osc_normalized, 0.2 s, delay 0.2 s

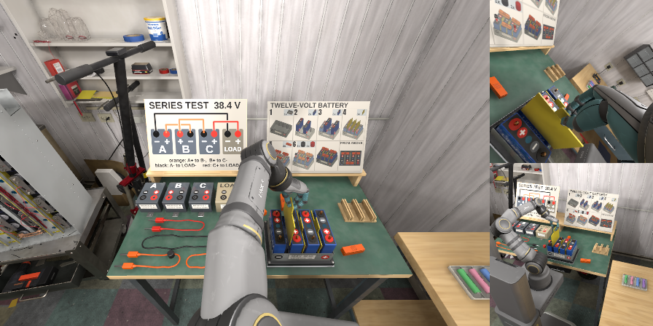R 395 77 229, -1 -1 -100, 21 -98 1, 0, tips 13 33 105, 18 46 105, 3 44 105. Base. Camera 23 170 689, 76 9 -65, 12 -99 0

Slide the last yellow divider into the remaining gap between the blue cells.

[0.002, -0.002, -0.103, 0.000, 0.000, 0.000, 1.00, 0.000, 0.000, 0.000, 0.000, 0.000, 0.000, 0.000, 0.000, 0.000, 0.000, 0.000, 0.000]
